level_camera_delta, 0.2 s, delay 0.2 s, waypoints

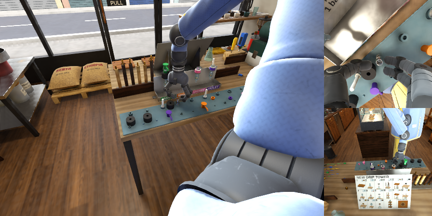R 89 525 678, 3 100 -2, 90 -4 -43, 27, tips 0 -26 159, 15 24 160, -15 24 161. Base. Camera 1373, 0 66 75, 100 0 0

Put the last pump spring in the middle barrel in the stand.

R499516502500500500499t500500500i500500500m500500500 B500500500
